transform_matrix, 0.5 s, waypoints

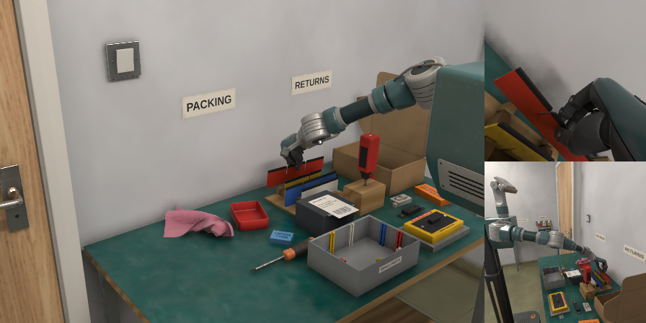R 773 -143 96, 18 -35 -92, 98 10 16, 0, tips 15 39 124, 22 53 125, 4 51 123, -10 40 66, -21 39 60. Base. Camera -396 777 721, 78 -49 -38, -53 -85 0
matrix: -0.034 0.982 0.184 0.773 0.931 0.098 -0.353 -0.143 -0.365 0.159 -0.917 0.096; gripper: 0.000; thumb: 0.015 0.039 0.124; index: 0.022 0.053 0.125; middle: 0.004 0.051 0.123; ring: -0.010 0.040 0.066; little: -0.021 0.039 0.060
base: 0.000 0.000 0.000

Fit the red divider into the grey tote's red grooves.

matrix: 0.124 0.985 0.119 0.757 0.927 -0.073 -0.367 -0.122 -0.353 0.156 -0.923 0.162; thumb: 0.015 0.052 0.119; index: 0.021 0.048 0.123; middle: 0.004 0.044 0.119; little: -0.021 0.039 0.059
